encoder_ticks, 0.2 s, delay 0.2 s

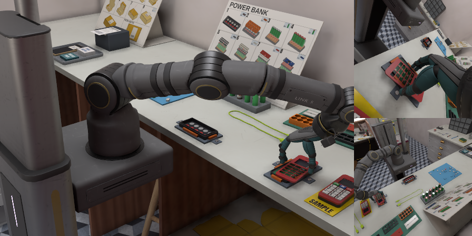R joints 67 69 37 45 -12 103 -139, 373 -334 33, 0 0 -100, -14 99 0, 62, tips 12 2 105, 18 77 106, 4 77 105. Torso joints 507. Base. Camera -480 -923 640, 56 70 -44, 78 -63 0
2806,2829,2473,2561,1915,3215,466,62,12,2,105,18,77,106,4,77,105,507,0,0,2048

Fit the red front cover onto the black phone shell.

2805,2834,2470,2565,1911,3206,463,63,12,2,105,18,77,106,4,77,105,507,0,0,2048
